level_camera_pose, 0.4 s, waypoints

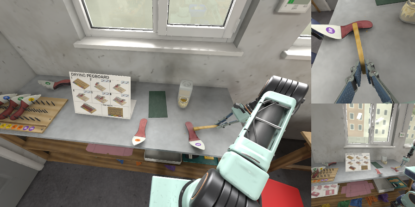R 415 721 443, -60 80 -4, -15 -6 99, 13. Base. Head 6 49. Camera 762, 0 75 66, 100 0 0
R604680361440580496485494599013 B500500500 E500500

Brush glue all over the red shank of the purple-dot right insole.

R593678359440580496485493599010 E499500
